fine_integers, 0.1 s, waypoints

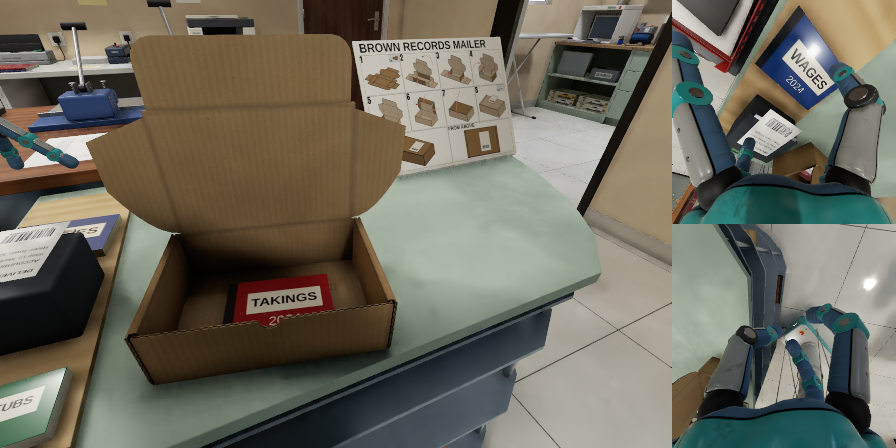R 497 -307 927, 14 10 -99, -99 -4 -14, 10, tips 0 -12 123, 39 0 123, 0 12 123, -97 0 107. L 381 552 879, -1 -2 -100, 84 55 -2, 116, tips 0 65 123, 96 0 109, 0 -64 123, -96 0 108. Base. Head 17 33. Camera 162 26 1052, 80 24 -55, 29 -96 0
49685,-30674,92681,-21463,20541,-432,1038,0,-1150,12320,3927,0,12304,0,1228,12321,-9708,0,10720,38098,55205,87889,-14917,-27592,349,11596,0,6503,12323,9600,0,10857,0,-6433,12296,-9637,0,10846,0,0,0,2971,5812

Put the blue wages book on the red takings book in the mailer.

49704,-30647,92668,-21414,20640,-491,1061,0,-1210,12308,3869,0,12310,0,1213,12335,-9678,0,10760,40436,57781,86847,-14582,-27834,260,11578,0,6428,12248,9575,0,10874,0,-6468,12288,-9632,0,10856,-17,1,0,2911,5832
